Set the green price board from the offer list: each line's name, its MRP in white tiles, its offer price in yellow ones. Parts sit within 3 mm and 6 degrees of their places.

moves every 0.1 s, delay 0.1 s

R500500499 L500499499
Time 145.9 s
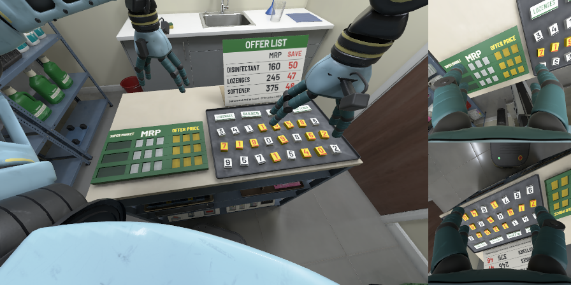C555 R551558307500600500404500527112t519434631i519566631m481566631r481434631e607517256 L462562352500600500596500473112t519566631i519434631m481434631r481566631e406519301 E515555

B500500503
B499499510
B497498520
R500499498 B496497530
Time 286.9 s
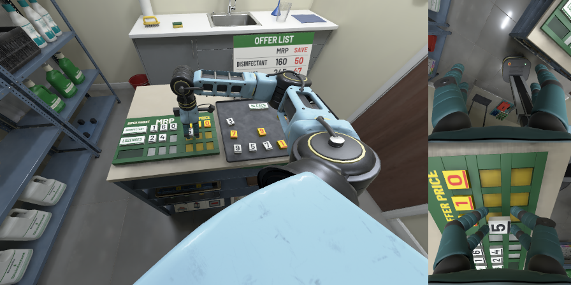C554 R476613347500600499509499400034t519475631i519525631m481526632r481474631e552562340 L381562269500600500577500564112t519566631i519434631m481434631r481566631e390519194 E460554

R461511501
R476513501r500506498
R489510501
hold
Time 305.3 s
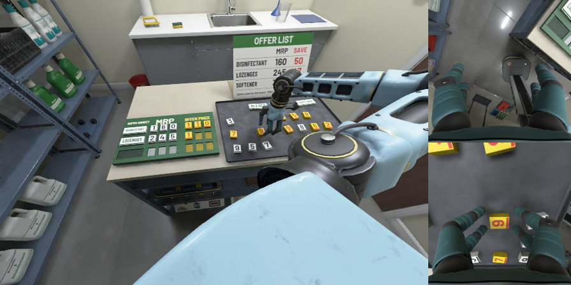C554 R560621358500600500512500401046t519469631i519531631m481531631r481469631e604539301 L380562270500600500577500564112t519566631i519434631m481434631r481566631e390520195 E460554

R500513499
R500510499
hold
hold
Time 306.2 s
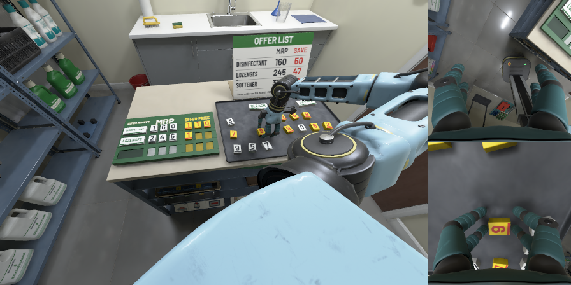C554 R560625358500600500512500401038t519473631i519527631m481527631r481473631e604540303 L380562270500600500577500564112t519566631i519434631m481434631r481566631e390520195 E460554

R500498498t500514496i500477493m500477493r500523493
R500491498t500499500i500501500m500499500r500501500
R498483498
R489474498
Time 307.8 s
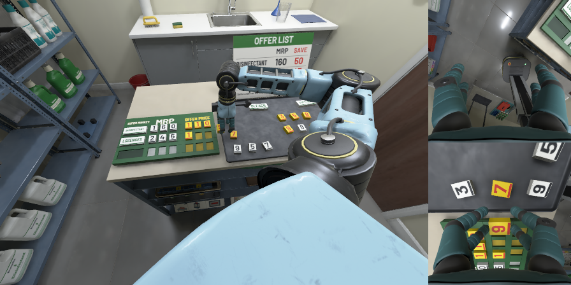C554 R509613353500600500512500401035t519474631i519525631m481527631r481474631e582556330 L381562270500600500577500564112t519566631i519434631m481434631r481566631e390520194 E460554

R450507494r500504499
R464511495m500495499
R478512496
R490510498r500505499
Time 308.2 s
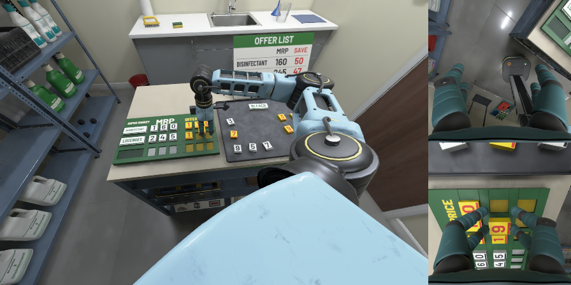C554 R491615351500600499512499401035t519474631i519525631m481527631r481474631e566561337 L381562269500600500577500564112t519566631i519434631m481434631r481566631e390520194 E460554

hold
R500501499
hold
Rm500494499
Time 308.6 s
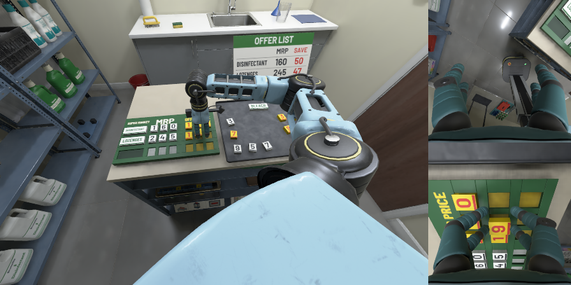C554 R488618351500600500512500401035t519474631i519525631m481526631r481474631e563563338 L381562269500600500577500564112t519566631i519434631m481434631r481566631e390520194 E460554

R501500500t500499500i500502500m500496499r500504499
R501503500
R502506501
R502506500r500503499
R501505500
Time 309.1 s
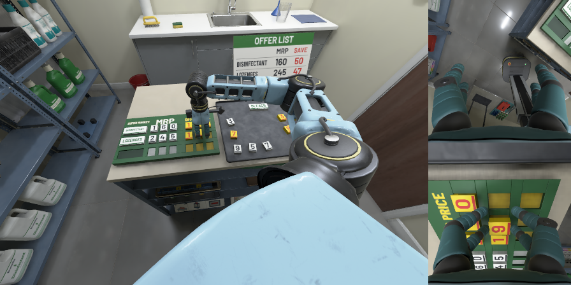C554 R488620351500600500512500401038t519473631i519527631m481526631r481473631e563563337 L381562269500600500577500564112t519566631i519434631m481434631r481566631e390520194 E460554

R501505500m500497499
R500506499
R501505499
hold
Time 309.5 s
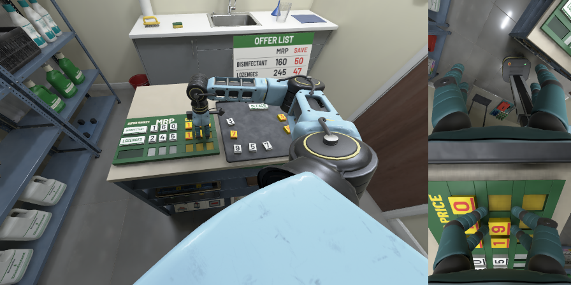C554 R488622351500600500512500401038t519473631i519527631m481527631r481474631e563564337 L381562270500600500577500564112t519566631i519434631m481434631r481566631e390520194 E460554

hold
hold
hold
Rr500502500
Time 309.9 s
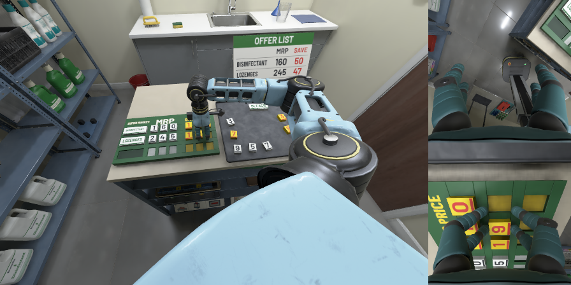C554 R488622351500600500512500401038t519473631i519527631m481527631r481474631e564564337 L381562269500600500577500564112t519566631i519434631m481434631r481566631e390520194 E460554

Rm500497500
Rt500495500i500504500m500502500r500497500
Rm500503500r500497500
Rm500504500r500496500
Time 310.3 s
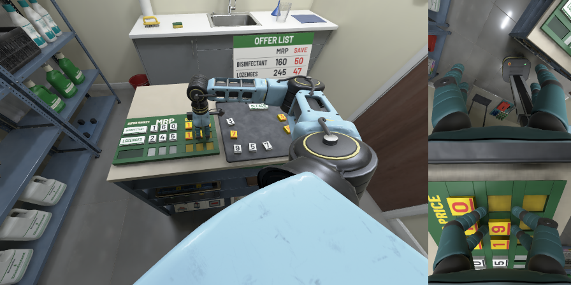C554 R488622351500600500512500401043t519470631i519529631m481528631r481471631e564564337 L381562270500600500577500564112t519566631i519434631m481434631r481566631e390520194 E460554

Rt500499500
R500499499
R500498499
R500495499
R501490499
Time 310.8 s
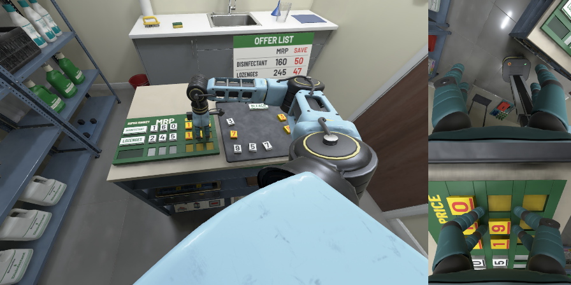C554 R488621351500600500512500401046t519469631i519531631m481531631r481469631e563564337 L381562269500600500577500564112t519566631i519434631m481434631r481566631e390520194 E460554

R501486499
R501483499
R500482500
R501482500
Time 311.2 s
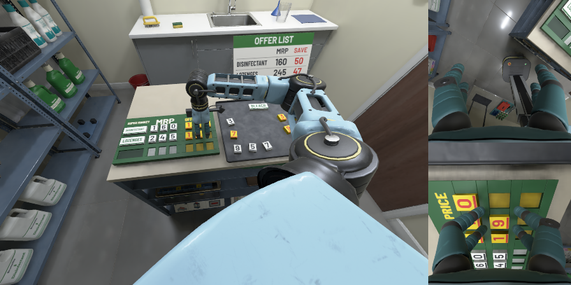C554 R488616351500600500512500401046t519469631i519531631m481531631r481469631e564562338 L381562269500600500577500564112t519566631i519434631m481434631r481566631e390520194 E460554

R501486499
hold
hold
hold
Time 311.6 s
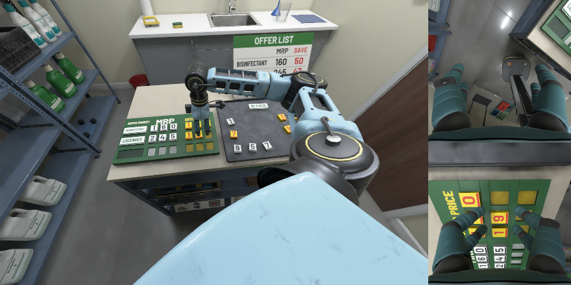C554 R488613351500600500512500401046t519469631i519531631m481531631r481469631e564562338 L381562270500600500577500564112t519566631i519434631m481434631r481566631e390520194 E460554

hold
B498497500
B492488500
B485476500
B477465500
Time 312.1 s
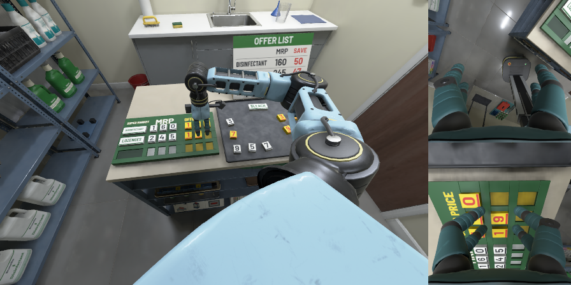C554 R489613351500600500512500401046t519469631i519531631m481531631r481469631e565561338 L381563269501600500577499564112t519566631i519434631m481434631r481566631e392520194 E460554

B471456500
B468451500
B468450500
B469453500
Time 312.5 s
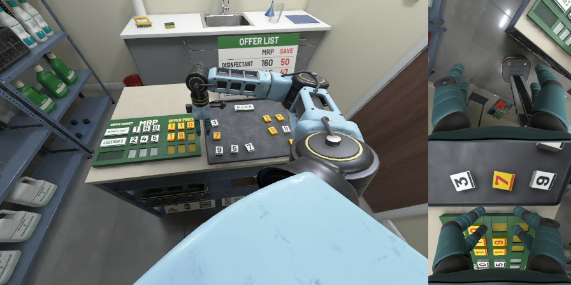C554 R488613351500600500512500401046t519469631i519531631m481531631r481469631e566561338 L381562269500600500577500564112t519566631i519434631m481434631r481566631e393520195 E460554

B473459500
R498499499 B479468500
B486479500
B494491500
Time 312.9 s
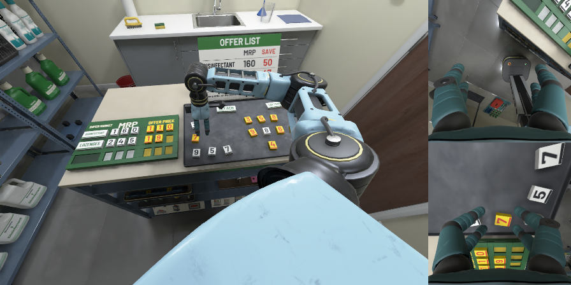C554 R487613351499600500512500401046t519469631i519531631m481531631r481469631e562562338 L380562270500600500577500564112t519566631i519434631m481434631r481566631e389520194 E460554

hold
hold
hold
hold
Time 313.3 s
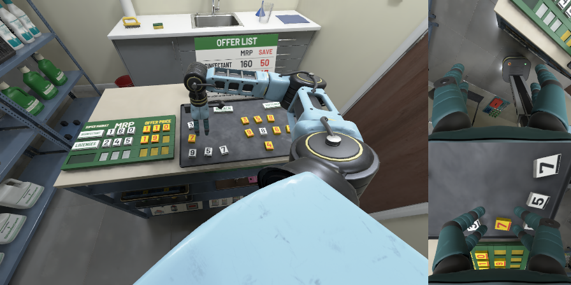C554 R488613352500600500512500401046t519469631i519531631m481531631r481469631e563562338 L380562270500600500577500564112t519566631i519434631m481434631r481566631e390520194 E460554

hold
hold
hold
hold
